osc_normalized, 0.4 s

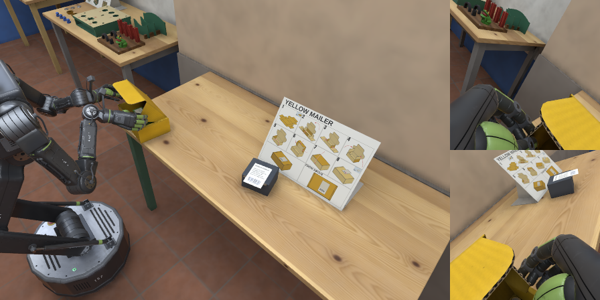R 489 -125 936, 81 28 -51, 32 -95 0, 23, tips 15 28 124, 21 67 126, 4 66 125, -12 66 122, -28 69 109. L 497 86 944, 82 -31 -47, -35 -94 1, 0, tips 16 -42 124, 22 -57 125, 5 -55 123, -13 -55 121, -28 -55 109. Base. Camera 65 -1256 1808, 46 56 -69, 78 -63 0

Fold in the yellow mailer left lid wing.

[-0.156, -0.189, 0.055, 0.000, 0.000, 0.000, 0.56, 0.000, 0.000, 0.000, -0.006, -0.005, 0.000, 0.000, 0.000, 0.000, 0.000, 0.000, 0.000, 0.000, 0.000, 0.000, -0.003, 0.002, 0.001, 0.000, 0.000, 0.000, 1.00, -0.008, 0.002, 0.000, 0.000, 0.000, 0.000, 0.000, 0.000, 0.000, 0.000, 0.006, 0.000, 0.000, 0.000, 0.000, 0.000, 0.000, 0.000]
